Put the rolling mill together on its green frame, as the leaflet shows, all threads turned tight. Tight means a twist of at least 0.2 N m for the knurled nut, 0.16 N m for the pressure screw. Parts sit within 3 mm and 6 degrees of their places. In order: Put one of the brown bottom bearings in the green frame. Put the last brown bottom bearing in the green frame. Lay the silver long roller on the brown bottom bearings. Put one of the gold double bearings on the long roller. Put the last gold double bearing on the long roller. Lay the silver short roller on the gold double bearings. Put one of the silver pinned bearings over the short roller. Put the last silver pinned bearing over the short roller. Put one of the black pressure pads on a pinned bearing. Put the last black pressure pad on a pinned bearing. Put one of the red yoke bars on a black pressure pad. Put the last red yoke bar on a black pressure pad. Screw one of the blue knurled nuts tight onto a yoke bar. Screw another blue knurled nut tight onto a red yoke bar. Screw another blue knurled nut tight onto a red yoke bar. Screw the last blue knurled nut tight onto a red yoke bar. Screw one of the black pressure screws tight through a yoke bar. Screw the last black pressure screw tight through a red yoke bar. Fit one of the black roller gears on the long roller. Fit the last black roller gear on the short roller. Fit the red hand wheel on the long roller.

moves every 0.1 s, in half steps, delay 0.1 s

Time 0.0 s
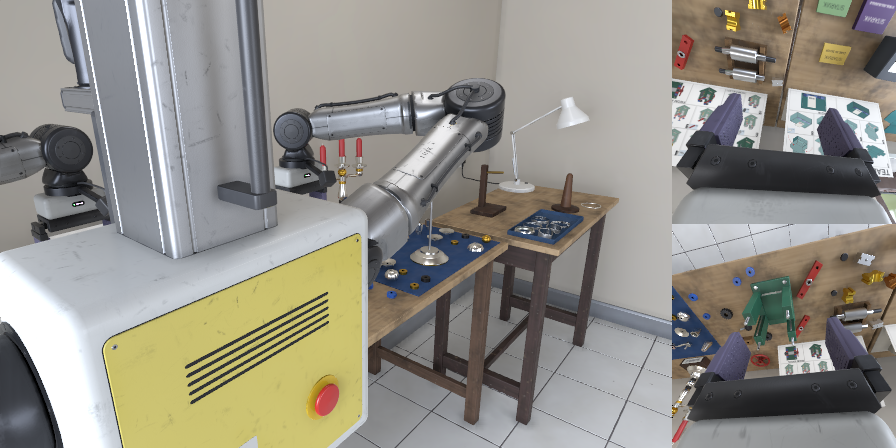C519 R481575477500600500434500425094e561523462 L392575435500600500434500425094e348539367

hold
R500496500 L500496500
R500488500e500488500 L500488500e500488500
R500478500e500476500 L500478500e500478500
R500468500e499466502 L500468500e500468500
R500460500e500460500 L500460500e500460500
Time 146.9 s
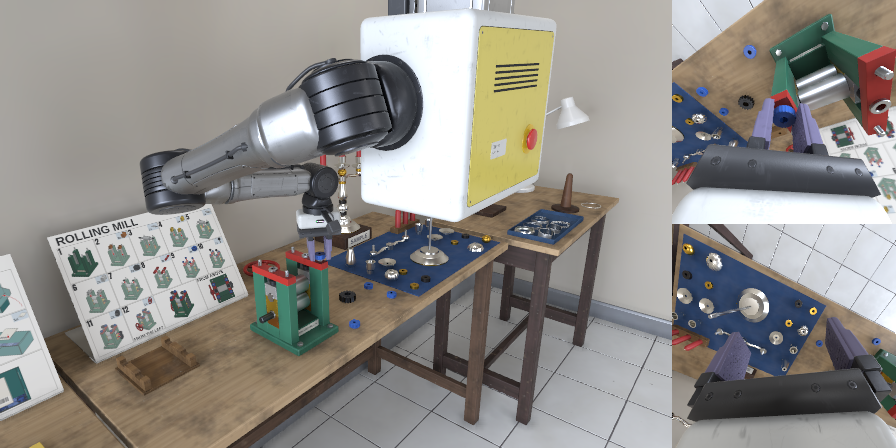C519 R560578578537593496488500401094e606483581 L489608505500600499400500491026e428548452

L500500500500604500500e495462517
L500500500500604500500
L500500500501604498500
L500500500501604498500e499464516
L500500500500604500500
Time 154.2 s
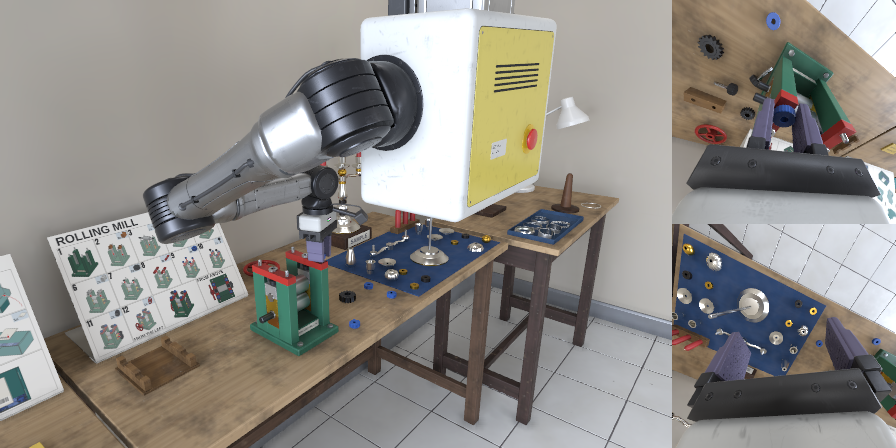C519 R560578578537593496488500401094e606483581 L489608505500600500453500412026e431559447

L500500500500608500500
L500500500500608500500
L500500500500608500500e492458519
L501500498500610500500
L501500498500608500500
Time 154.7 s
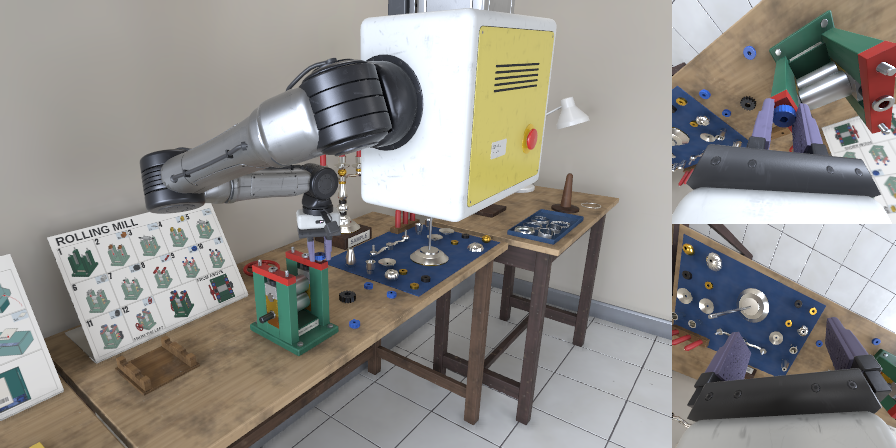C519 R560578578537593496488500401094e606483581 L489608505500600500400500495026e428548452

L501500498500608500500
L500500500500608500500e496458520
L500500500500608500500
L500500500500610500500
L500500500500608500500
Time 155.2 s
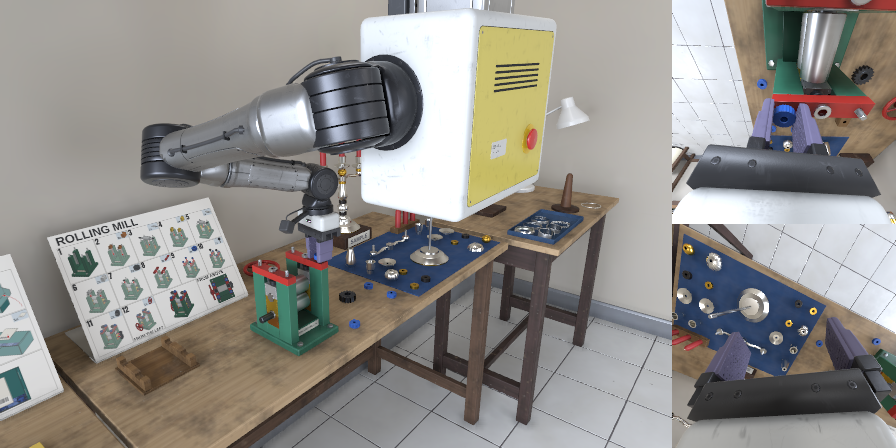C519 R560578578537593496488500401094e606483581 L489608505500600500444500583026e427538457

L500500500500608500500
L500500500500608500500
L500500500500610500500e505464518
L500500500500608500500
L500500500500608500500
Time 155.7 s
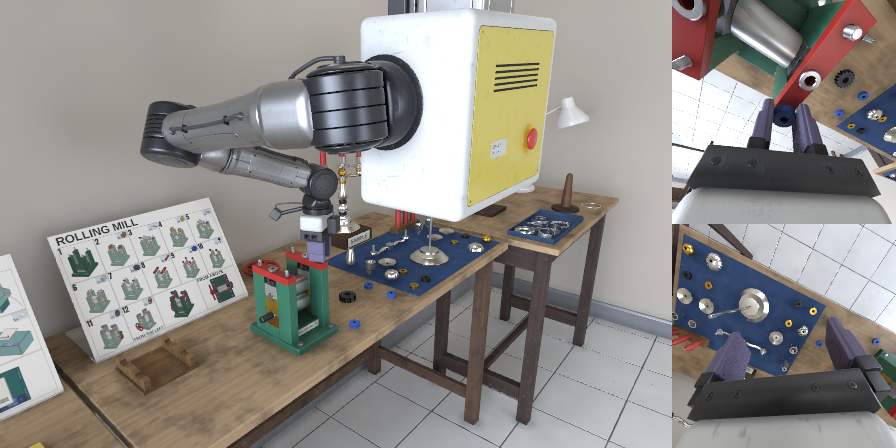C519 R560578578537593496488500401094e606483581 L489608505500600500543500590026e428529461

L500500500500608500500
L500500500500610500500
L500500500500608500500e513466521
L500500500500608500500
L500500500500608500500
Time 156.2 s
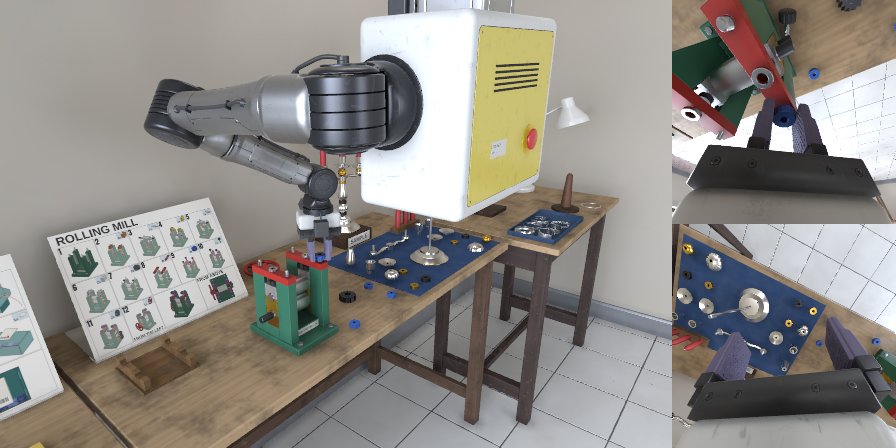C519 R560578578537593496488500401094e605483581 L489608505500600500600500510026e430521466

L500500500500608500500
L500500500500610500500
L500500500500602500500
L500500500500562500500
L500500500500522500500
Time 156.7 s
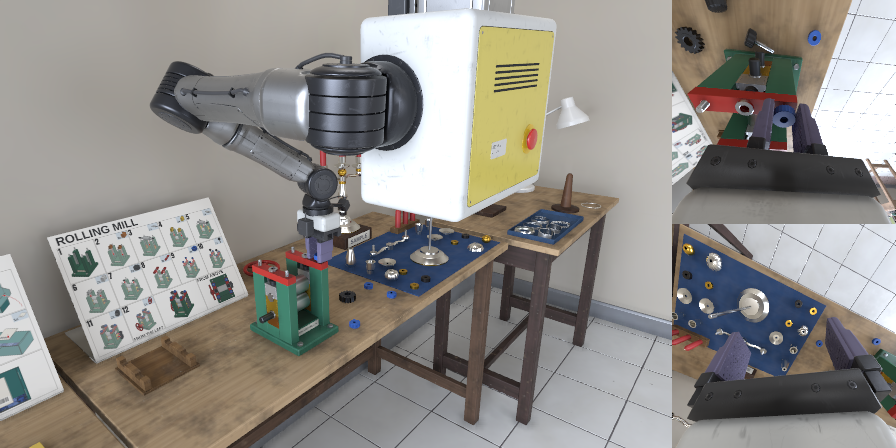C519 R560578578537593496488500401094e606483581 L489608505500600500565500424026e433514469

hold
hold
L500500500500500500510
L500500500500500500508
hold
hold
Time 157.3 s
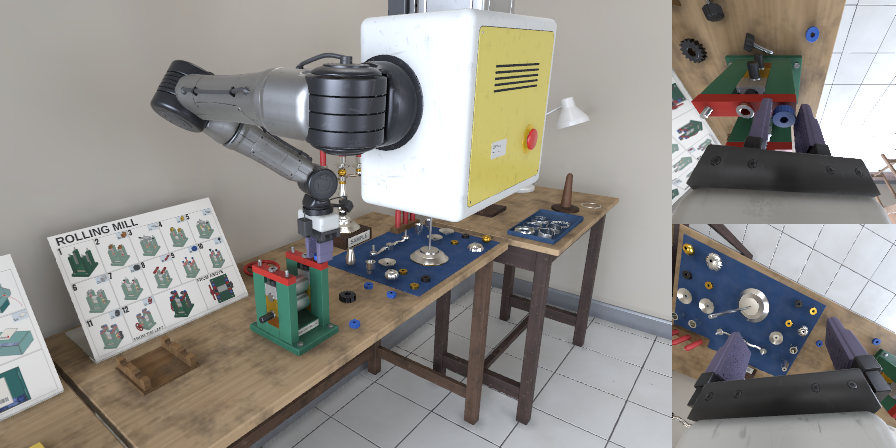C519 R560578578537593496488500401094e606483581 L489608505500600500562500421035e433513470

L500500500500492500500
L500500500500454500500
L500500500500414500500e492514491
L500500500500394500500
L500500500500392500500
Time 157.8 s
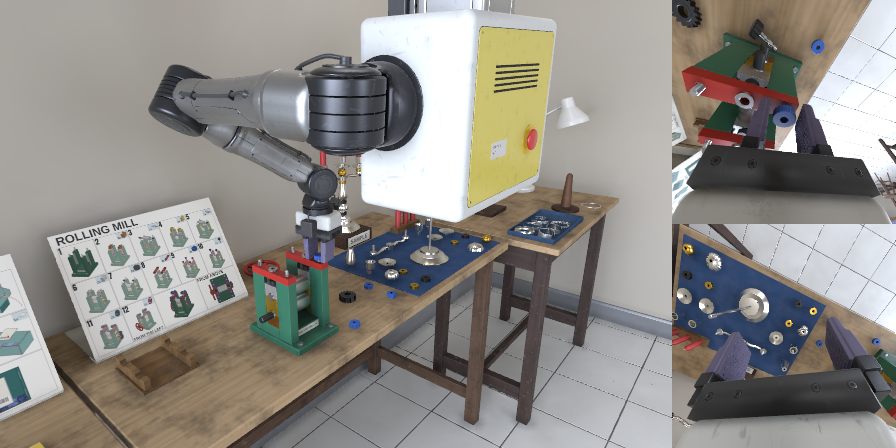C519 R560578578537593496488500401094e606483581 L489608505500600500589500455034e432515469

L500500500500392500500
L500500500500392500500
L500500500500392500500
L502502501500392500500
L500500500499392502500e495526488
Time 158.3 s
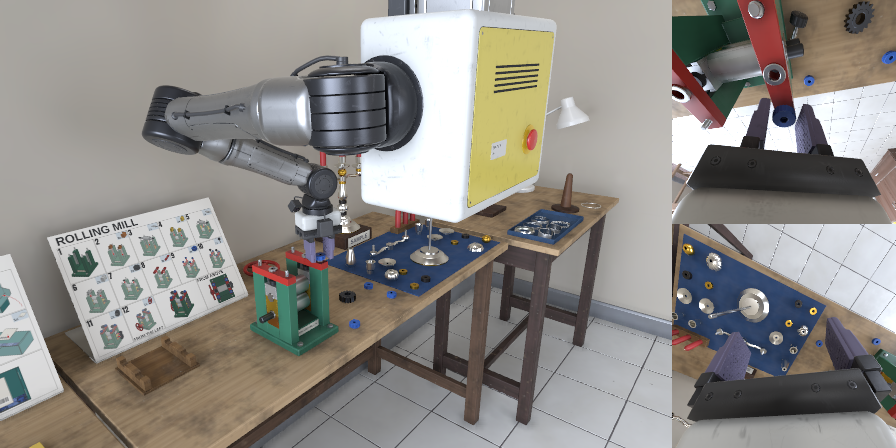C519 R560578578537593496488500401094e606483580 L488608505500600500585500553034e429523464

L500500500499392502500
L500500500500392500500
L500502500500392500500
L500500500500392500500e494528484
L500500500500392500500
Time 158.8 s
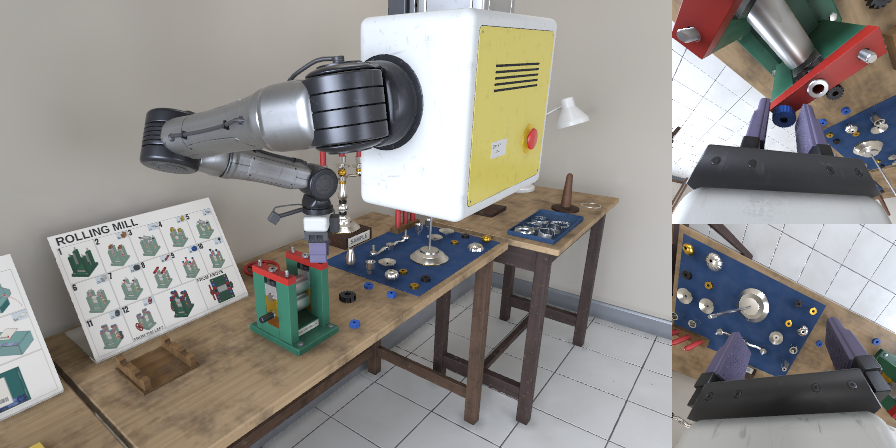C519 R560578578537593496488500401094e606483581 L489608505500600499498501600034e428532460

L500500500499392502500
L502502499500390500500
L502500501500392500500e499532483
L500500500500392500500
L498500501499392502500
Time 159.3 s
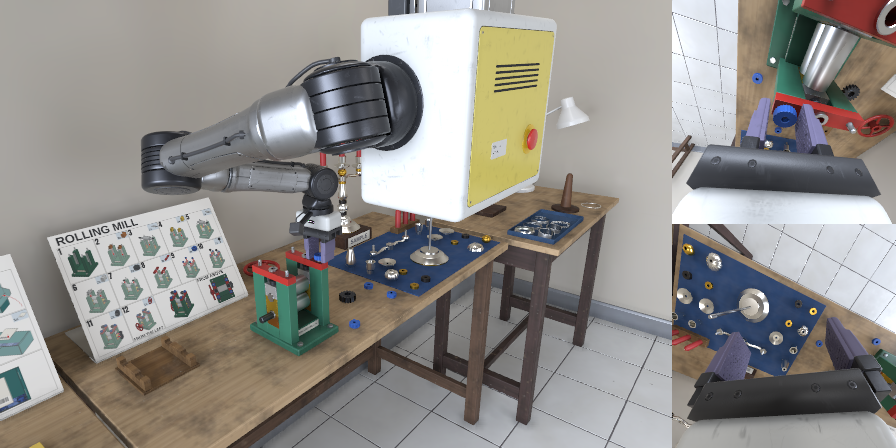C519 R560578578537593496488500401094e606483581 L489608505500600500413500550034e427541455

L501502498500392500500e505534485
L500500500500392500500
L500500500500392500500
L500500500500392500500
L500500500500392500500e511536485
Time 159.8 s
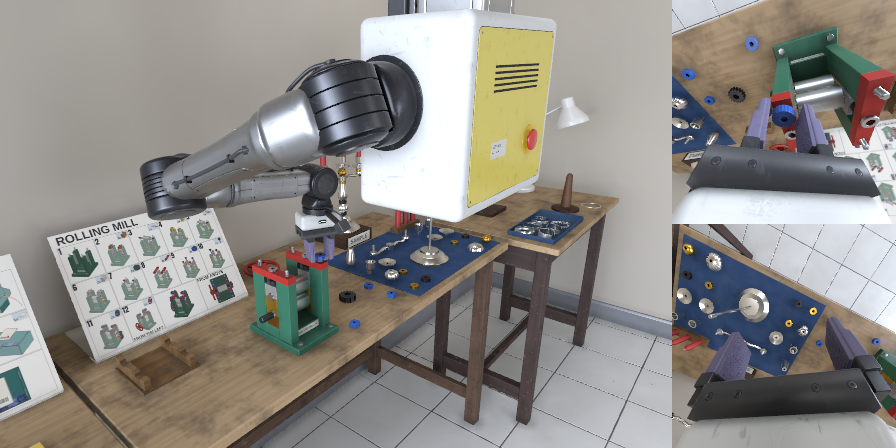C519 R560578578537593496488500401094e606483581 L489608505500600500413500451034e429551450

L500500500500392500500
L500502500499392502500
L502502499499392502500e517540484
L502500501500400500500
L500500500500438500500
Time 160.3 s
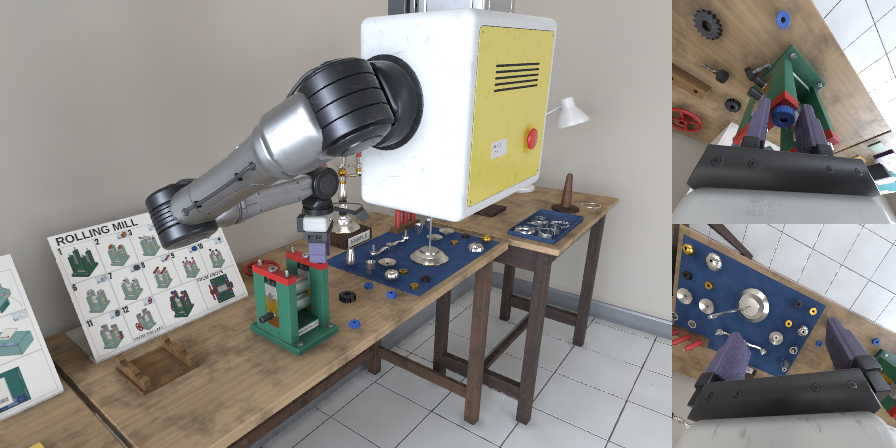C519 R560578578537593496488500401094e606483581 L489608505500600500486500401034e432561446

L498502499500478500500
L500500500
L500500500500500500466
hold
hold
